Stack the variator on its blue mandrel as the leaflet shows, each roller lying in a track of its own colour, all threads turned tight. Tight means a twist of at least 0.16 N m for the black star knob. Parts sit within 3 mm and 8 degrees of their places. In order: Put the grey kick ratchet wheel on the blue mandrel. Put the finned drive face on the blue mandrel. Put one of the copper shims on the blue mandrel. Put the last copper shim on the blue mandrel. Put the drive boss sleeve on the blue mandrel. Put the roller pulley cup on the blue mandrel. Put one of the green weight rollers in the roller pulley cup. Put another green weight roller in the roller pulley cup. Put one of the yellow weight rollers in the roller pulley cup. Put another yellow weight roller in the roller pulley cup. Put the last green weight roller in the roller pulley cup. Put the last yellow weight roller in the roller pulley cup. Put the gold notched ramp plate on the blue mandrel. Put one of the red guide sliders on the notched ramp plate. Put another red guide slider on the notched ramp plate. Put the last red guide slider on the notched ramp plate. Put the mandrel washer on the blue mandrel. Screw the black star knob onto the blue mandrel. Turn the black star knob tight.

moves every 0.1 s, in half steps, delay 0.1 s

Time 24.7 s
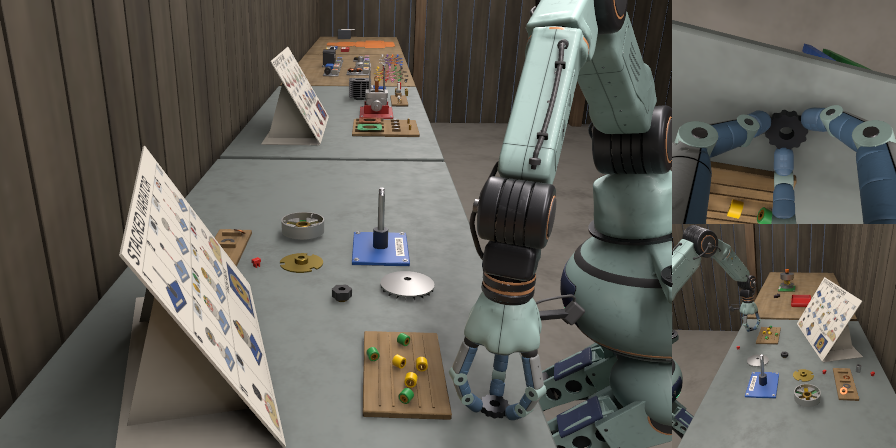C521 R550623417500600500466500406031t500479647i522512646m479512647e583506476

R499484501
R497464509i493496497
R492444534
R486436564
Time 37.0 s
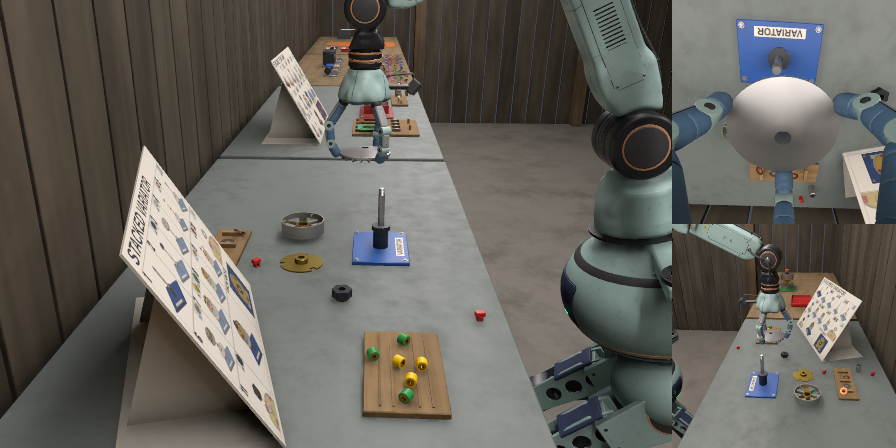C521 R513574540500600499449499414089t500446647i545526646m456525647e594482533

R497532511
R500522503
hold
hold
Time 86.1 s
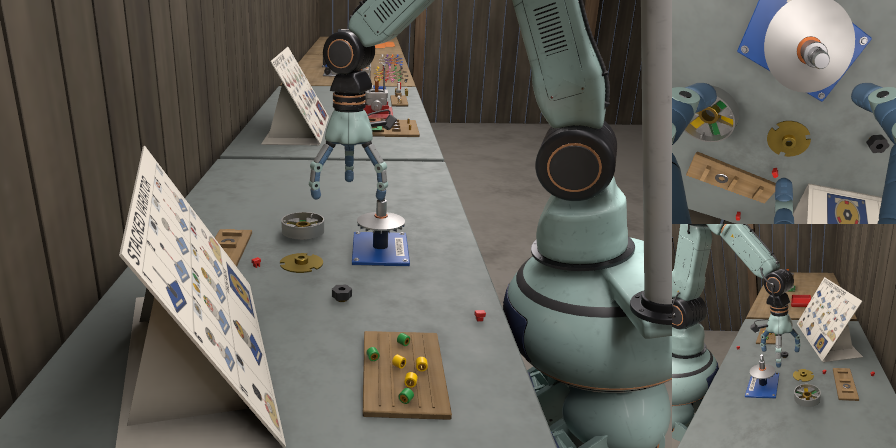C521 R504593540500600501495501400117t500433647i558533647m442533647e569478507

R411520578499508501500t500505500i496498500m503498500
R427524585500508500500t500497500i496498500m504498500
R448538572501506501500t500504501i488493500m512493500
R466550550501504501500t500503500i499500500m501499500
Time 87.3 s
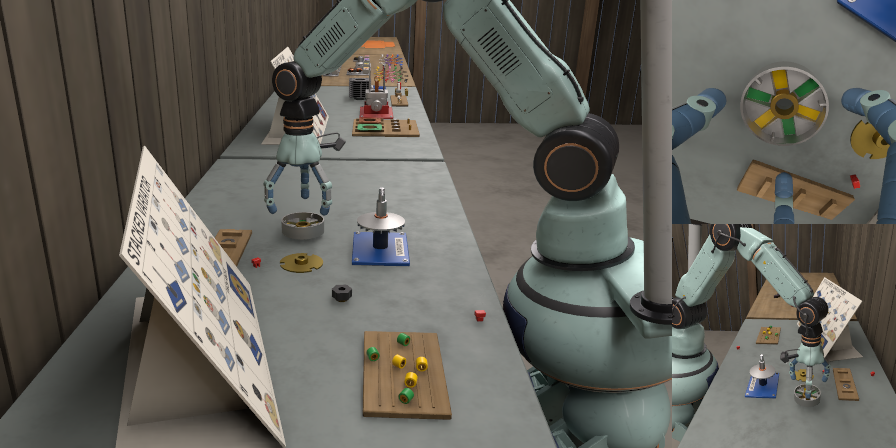C521 R483609561500600500488500401104t500440647i552530647m448530647e542495524

R506538503
R501540501
R500534500
R500526500
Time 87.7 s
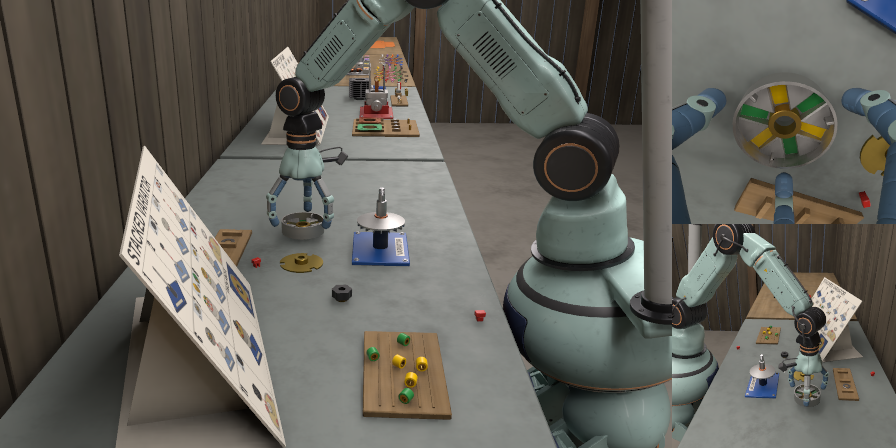C521 R483617561500600500487500401104t500440647i552530647m448530647e540498526

R500514500
hold
hold
Rt500507500i497498500m503498500
hold
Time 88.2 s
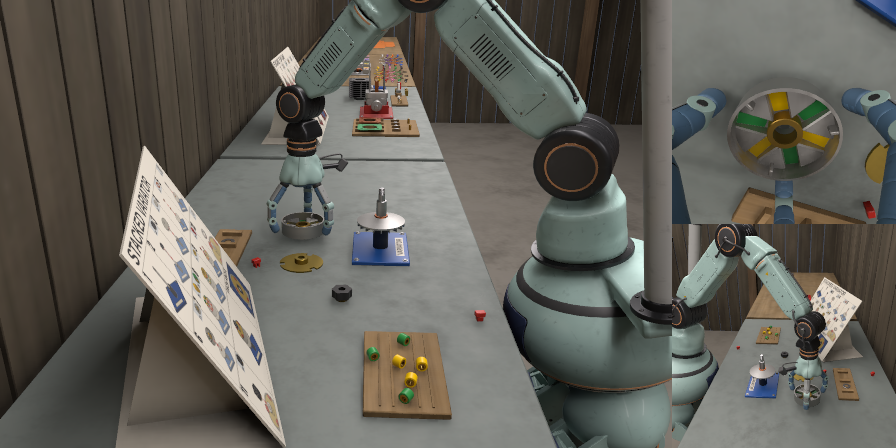C521 R483619561500600500487500401104t500440647i552530647m448530647e539499526

Ri497498500m503498500
Rt500501500i497498500m503498500
Ri496498500m504498500
Rt500501500
Rt500502500i496498500m504498500
Rt500502500i496498500m504498500
Rt500503500i500500499m499500500
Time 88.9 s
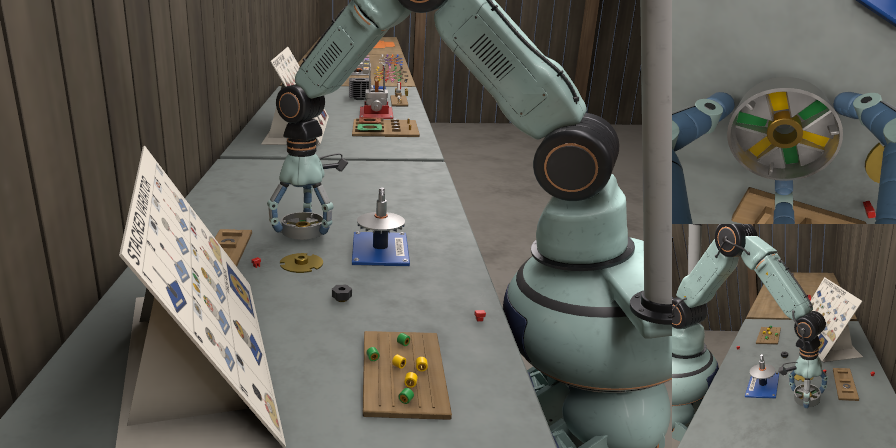C521 R483619561500600500487500401090t500447647i546527647m454527647e539499526

Rt500505500i501500500
Rt500501500i499499500m501500500
Rt500504500i492496500m507496500
Rt500507499i486492498m514492498
Rt500511499i483491498m517491498
Rm516492498
hold
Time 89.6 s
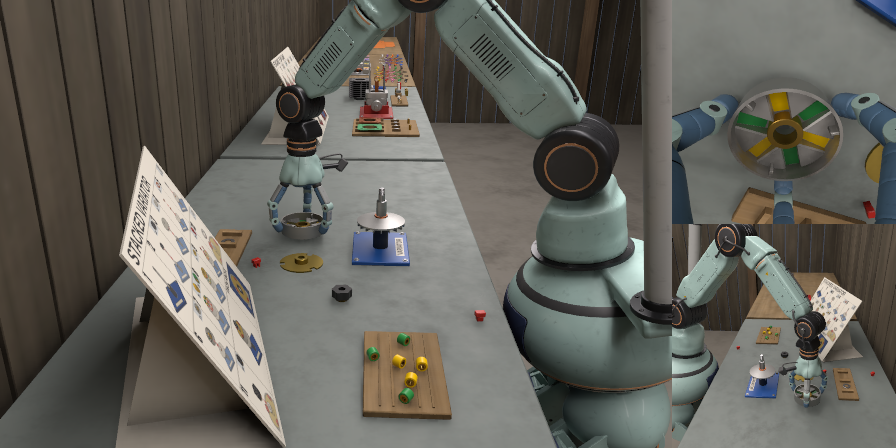C521 R483619561500600500487500401086t500450647i544525647m455525647e539499526

hold
R500482500
R501462499500504500500
R510440496500516500500
R521426492500526500500
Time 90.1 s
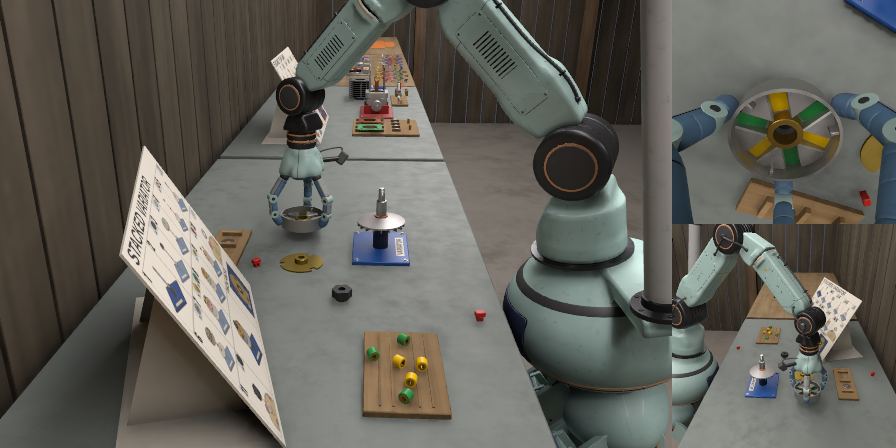C521 R484612561500600500482500402086t500450647i544525647m455525647e542495524

R535420489500538500500
R546420486500548497500
R552424483500554497500
R553430482500556500500
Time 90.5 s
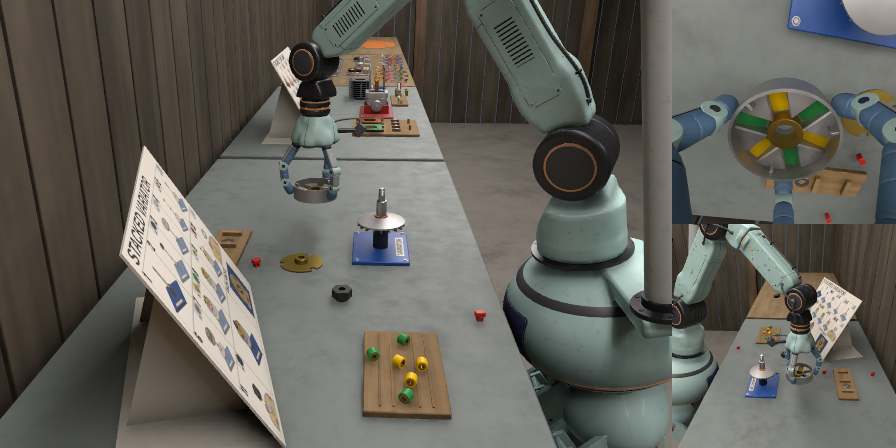C521 R492597558500600500455500411086t500450647i544525647m455525647e551488519

R555434483500558500500
R555434483499558499500
R556434482499554499500
R556436482500552497500i484493498m516493498
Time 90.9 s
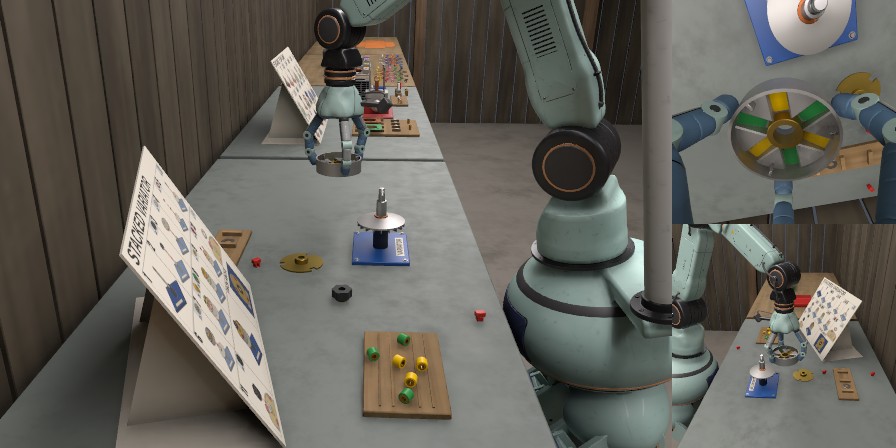C521 R504582554499600500421499438086t500450647i544525647m455525647e566480511

R555444483500544497500
R549458486499532499500
R539482488500524500500
R529506489501516499500
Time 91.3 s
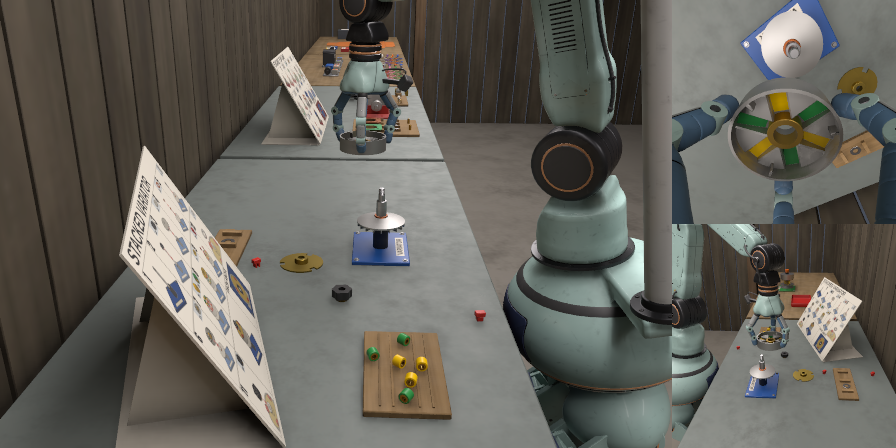C521 R515571551499600500406499465086t500451647i544525647m455526647e579475503

R517524494499510499500
R504528498499506499500
R500518500
R500506500
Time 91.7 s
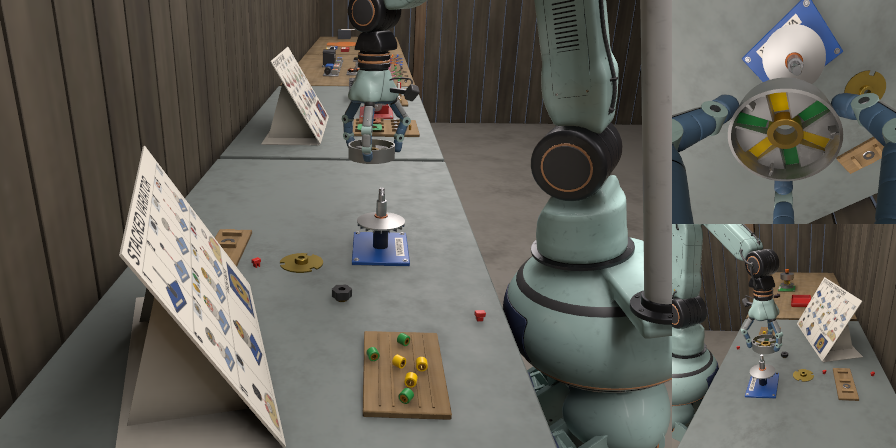C521 R518576549500600500404500472086t500451647i544525647m455526647e580475502

hold
hold
R508510483i483494498m517494498
R518522467
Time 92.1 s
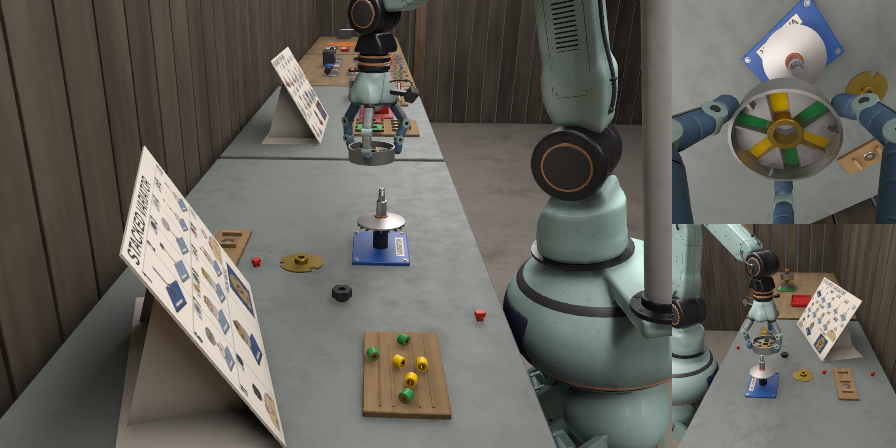C521 R519577549500600500404500472086t500451647i544525647m455526647e580475502

R522530460
R522536460
R512534476
R504530493
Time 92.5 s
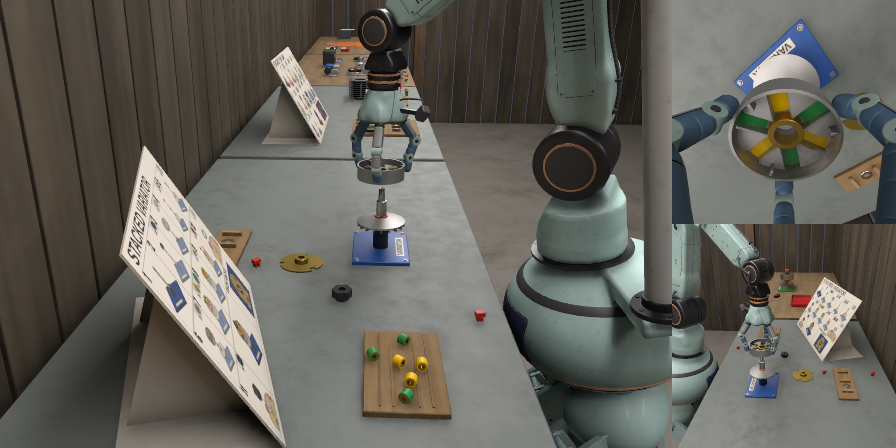C521 R523585540500600500404500472086t500451647i544526647m455526647e583474500

R500530500
R500530500
R500524500
R500518500
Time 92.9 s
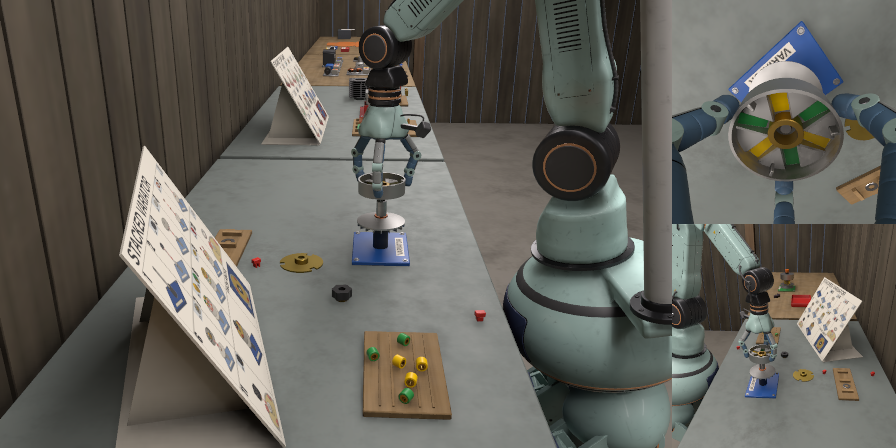C521 R523591540500600500404500472086t500451647i544526647m455526647e580475502

R501514499
R500514500
R500518500
R499524499
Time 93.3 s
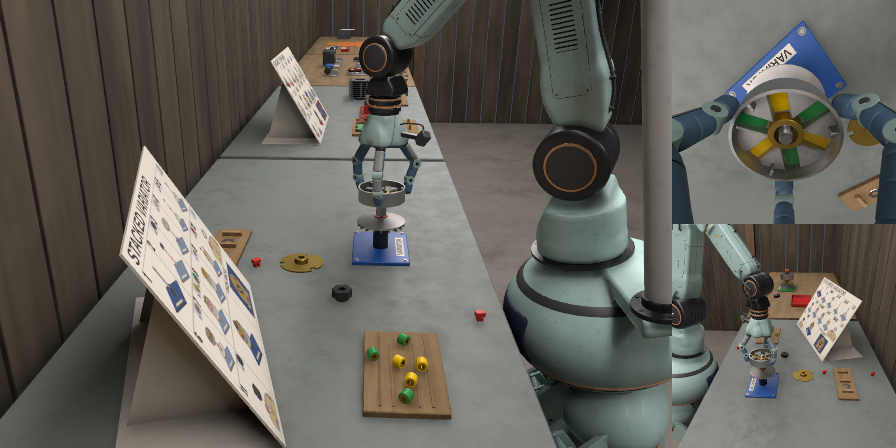C521 R523595540500600500404500472086t500451647i544526647m455526647e578475503

R499524499
R500522500
hold
R500504500
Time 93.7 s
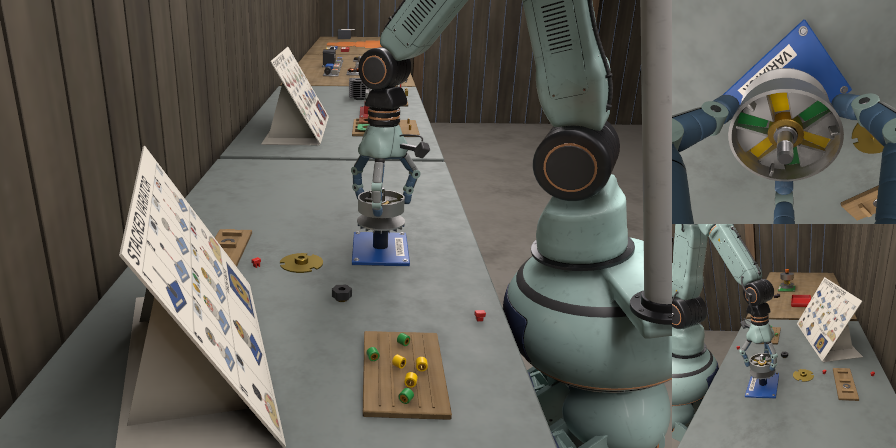C521 R523600540500600500404500472086t500451647i544526647m455526647e574476505

hold
hold
R503498500
hold
Ri483495498
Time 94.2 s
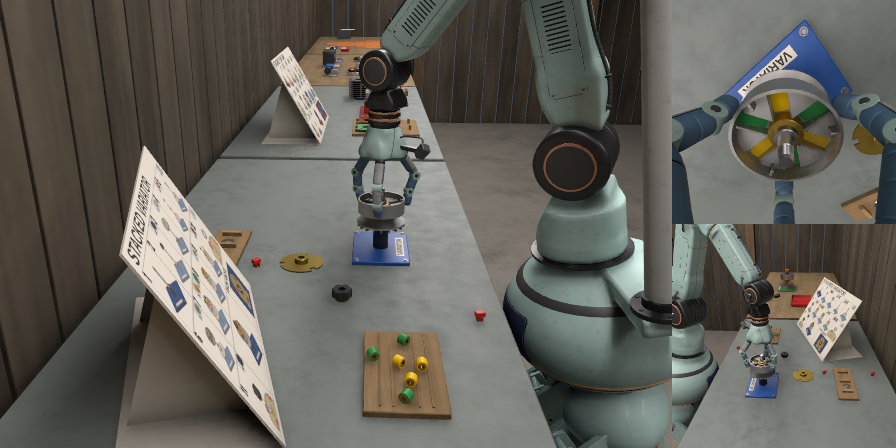C521 R523600540500600500404500472086t500451647i544526647m455526647e574476505

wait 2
R500500500t500504500i492497500m509497500
Rt500499500i500499500m501500500
Rt500498500i502501500m498501500
Rt500496500i503502500m497502500
Rt500491500i506503500m494503500
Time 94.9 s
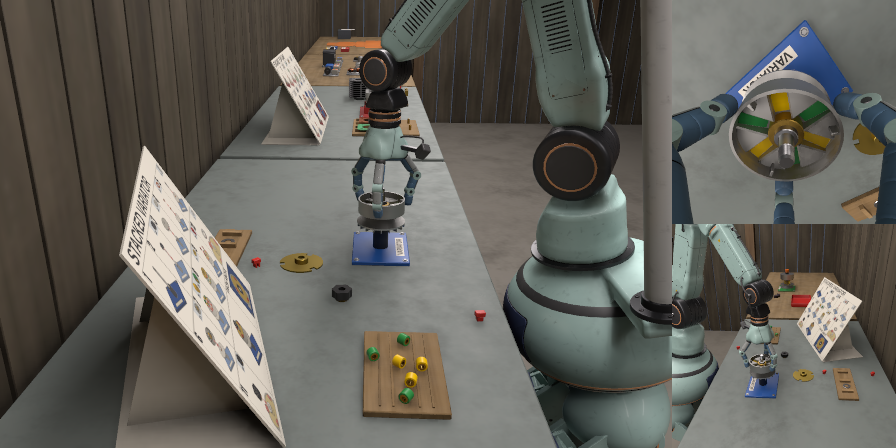C521 R523600540500600500404500472091t500449647i547527647m452528647e574476505

Rt500493500i505502500
Ri502501500m499501500
hold
Rm501499500
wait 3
R500474500
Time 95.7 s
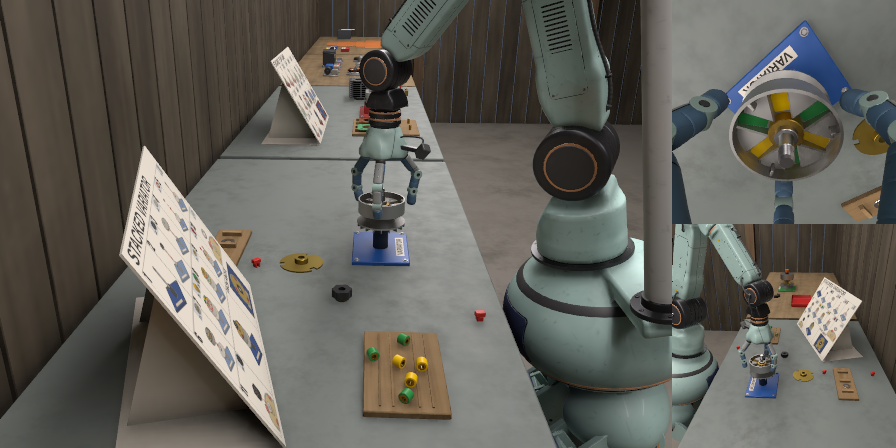C521 R523600540500600500404500472101t500442647i551529647m449529647e574476505

R500448500
R500446500
R500458500
R500476500
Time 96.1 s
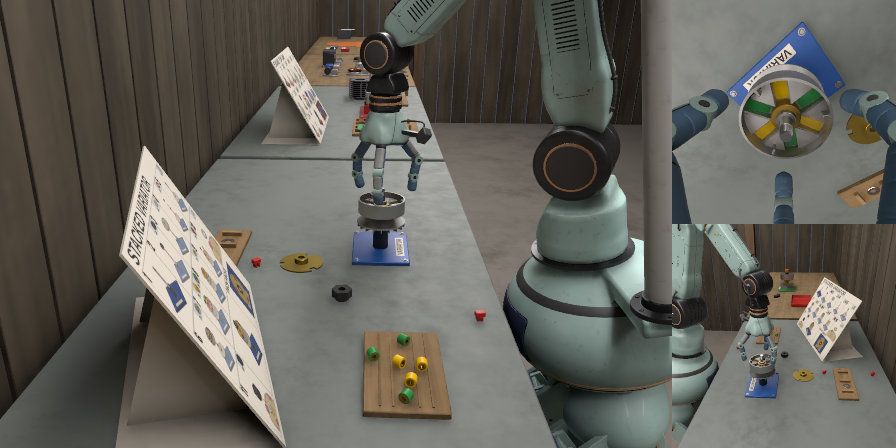C521 R523592540500600500404500472101t500442647i551529647m449529647e580475502

hold
hold
hold
R499494477t500511500i490494500m510495500
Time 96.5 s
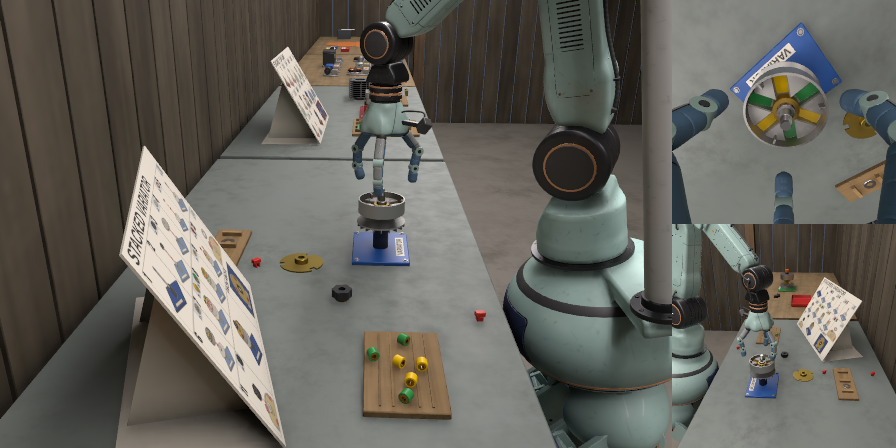C521 R523589540500600500404500472101t500442647i551529647m449529647e581475501

R500488450500496500500
R502486422500492500500t500509500i490494500m510494500
R502486400500490500500t500505500i490494500m510494500
R503492387500486500500t500511500i490494500m510494500
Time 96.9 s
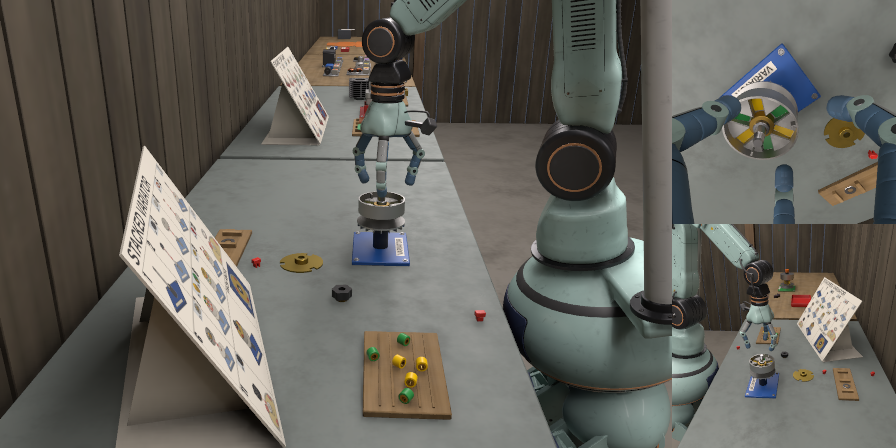C521 R523586527500600500405500468077t500453647i540523647m460523647e587474499

R504500382499482501500t500512500i489494500m511494500
R506508381497480500500t500512500i489494500m511494500
R506514381497480500500t500513500i489494500m511494500
R504518382497480500500t500513500i490494500m510494500
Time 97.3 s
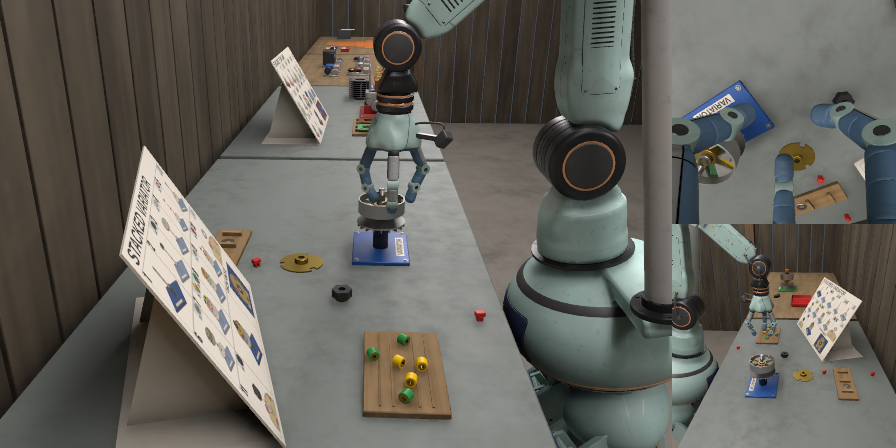C521 R524587499500600501411501454044t500469647i526515647m474515647e594473502

R506520381497478500500t500505498i494496498m506496498
R507522382497478500500t500504499i497498499m504498499
R507526382497480500500t500506498i493496497m507496497
R506530384497482500500t500502501i499500501m501500501
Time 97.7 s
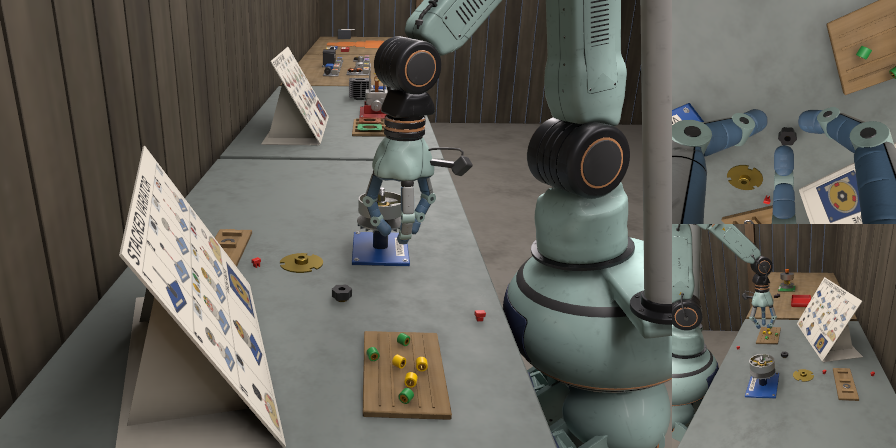C521 R526592473500600501420500441027t500478646i518511646m482511646e585474503

R503536390497484500500t500503499i495497498m505497498
R504548409497488500500t500499501i501501501m499501501
R504558435497492500500i502501501m498501501
R501552465497496500500
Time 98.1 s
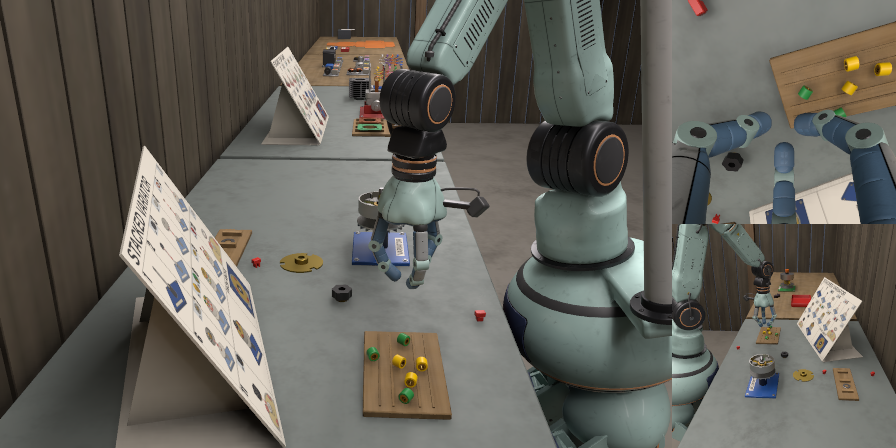C521 R526602454500600501425500433024t500479646i517510646m483510646e572477494

R500540489
R501520499
hold
R500500500
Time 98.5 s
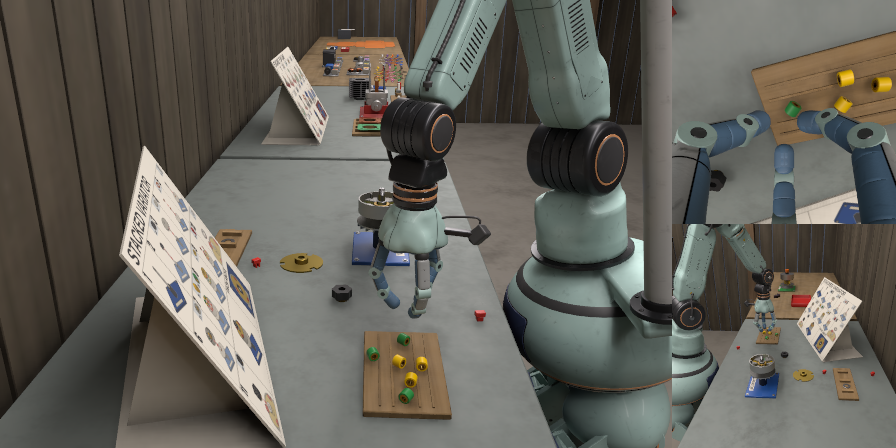C521 R526607452500600500426500433027t500478647i518511646m481511646e568479491

hold
R500504500
R499518499
R497532497
R498542496
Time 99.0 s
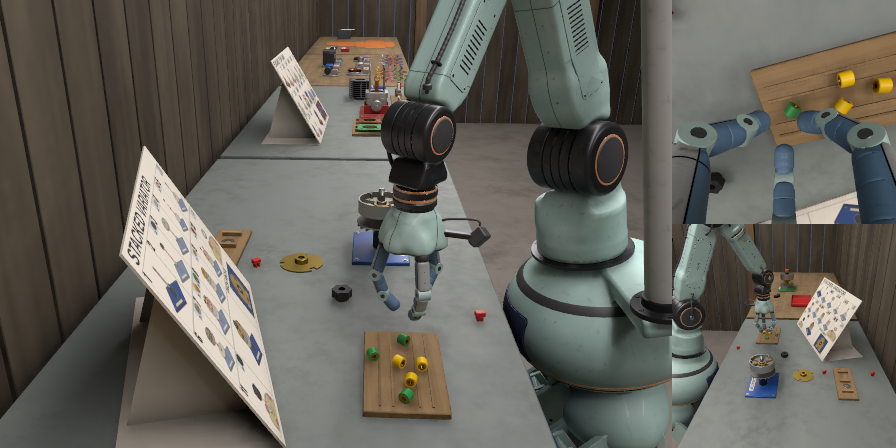C521 R526609452500600500426500433027t500478647i518511646m481511646e567479490

R500546497
R500536500
R500524500
hold
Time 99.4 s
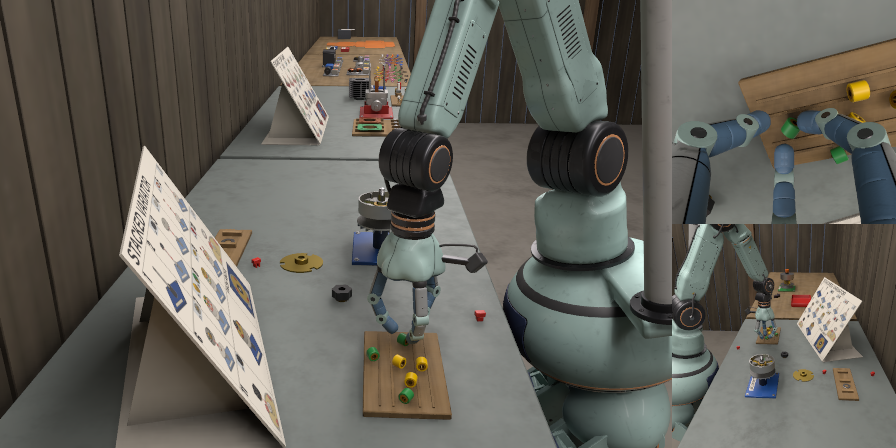C521 R526618451500600500426500433027t500478647i518511646m481511646e560483485

hold
R500500500
hold
Rt500506500i495497500m505497500
Rt500502499i498499499m502499499
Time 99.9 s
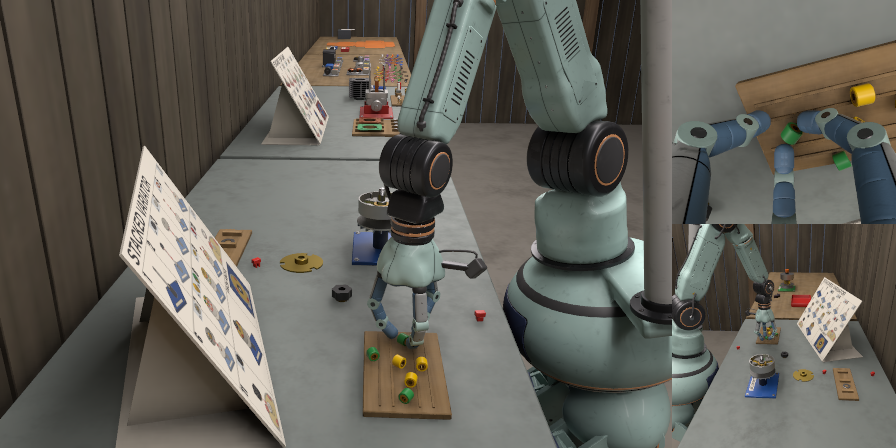C521 R526619451500600500426500433027t500479647i518511647m482511647e559483484

Rt500503499i496498499m504498499
Rt500504500i496498500m504498500
Rt500503501i497498501m503498501
Rt500503501i497498501m503498501
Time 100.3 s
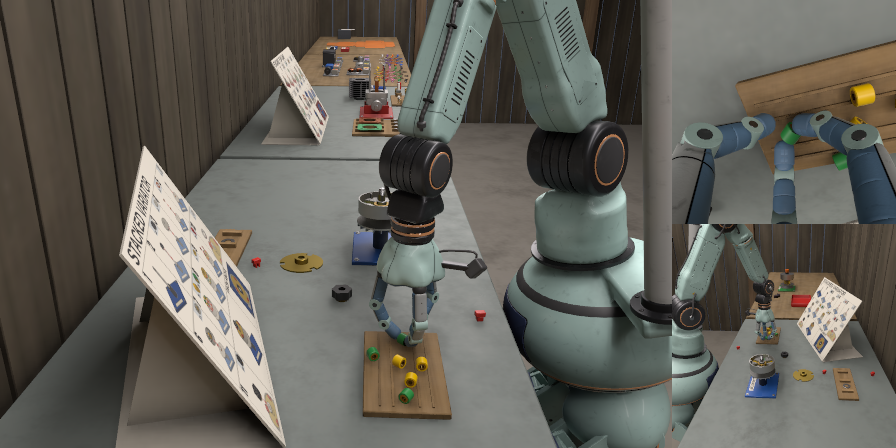C521 R526619451500600500426500433015t500484646i514508647m486508647e559483484

Rt500504500i501500500m499500500
Rt500502499i496498498m504498498
hold
Rt500502499i495497498m505497498
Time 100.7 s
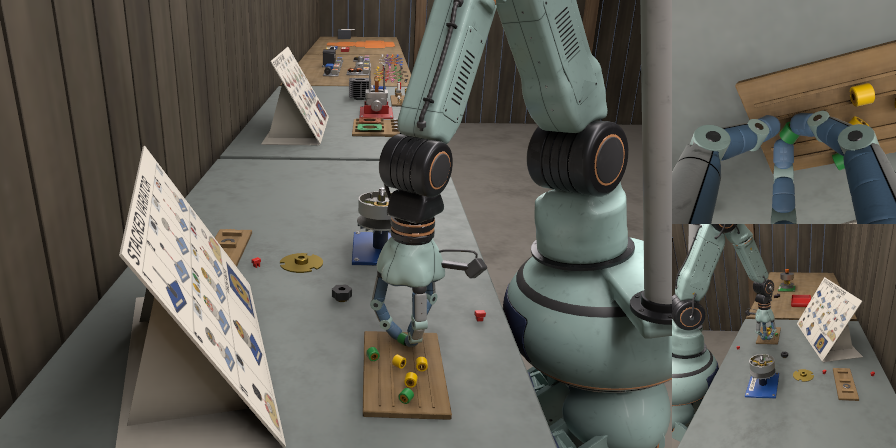C521 R526619451500600500426500433012t500487646i513507647m487507646e559483484

hold
hold
hold
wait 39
R500482500
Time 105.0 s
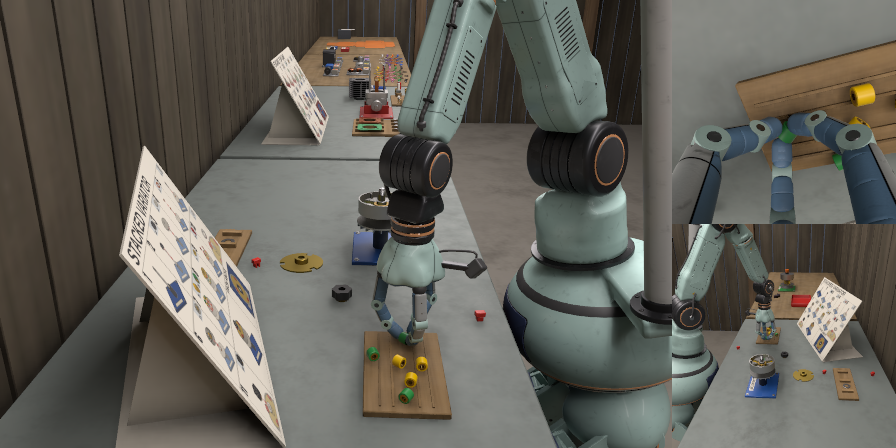C521 R526619451500600500426500433010t500489645i513505646m487505646e559483484

R500464503501502499500
R500446517501502496500
R499436538501502496500
R499434571504506493500
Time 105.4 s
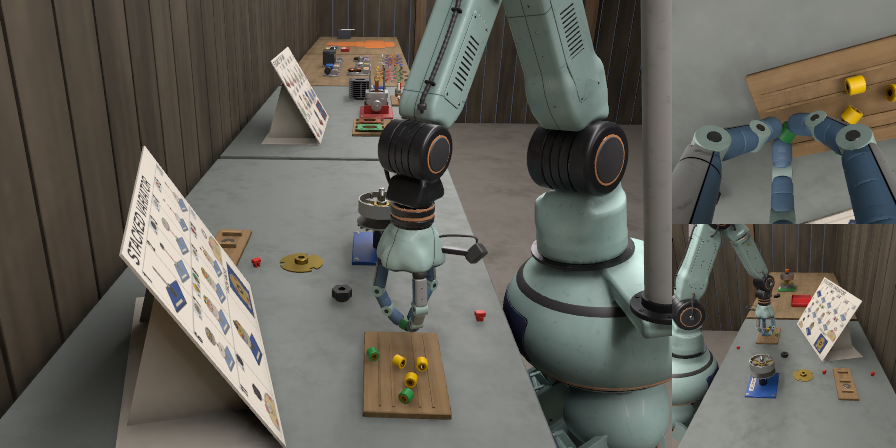C521 R526612453501600501425501434010t500489645i513505646m487505646e564480489

R501440600507508487500
R501450615508508486500
R500456619510510484500
R500460619514512483500
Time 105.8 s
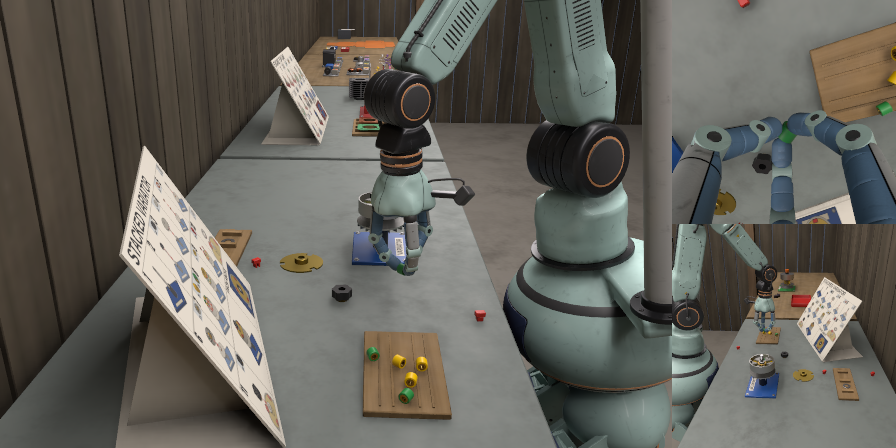C521 R526599473508600503422509438009t500489645i513505646m487505646e576476499

R500462619515512481500
R499464620514512483500
R499464620514510483500
R499466620517510483500
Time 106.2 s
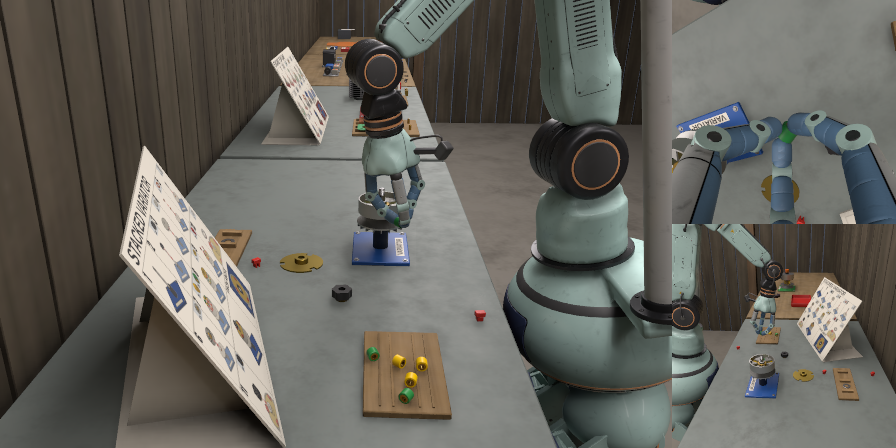C521 R527590499522597509419523446009t500489645i513505646m487505646e581475501

R499468623515510484500
R499472623514510486500
R500478619512508487500
R501498603511504491500
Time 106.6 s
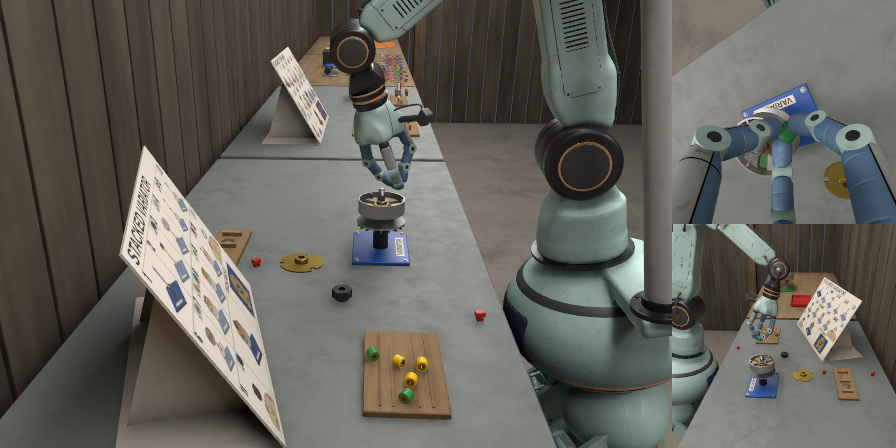C521 R528582528535592516419538456009t500489645i513505646m487505646e575476503

R502518579508502494500
R500532547507502496500
R498536520
R499524504
